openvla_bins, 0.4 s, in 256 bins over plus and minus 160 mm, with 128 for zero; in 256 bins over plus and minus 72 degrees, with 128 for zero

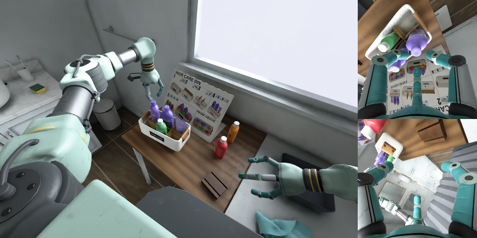R 251 200 516, -70 19 68, -39 70 -60, 105, tips 0 -60 147, 52 30 147, -52 30 146. L -141 -128 789, 1 70 71, -74 -48 48, 41, tips 0 29 146, 25 -15 146, -25 -14 146. Base. Head 30 46. Camera 725, 0 -69 -72

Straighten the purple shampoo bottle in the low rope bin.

128 128 128 128 128 128 188 128 128 128 128 128 128 128 128 128 127 133 132 128 128 128 75 128 128 128 128 128 128 128 128 128 128 128 128 128 128
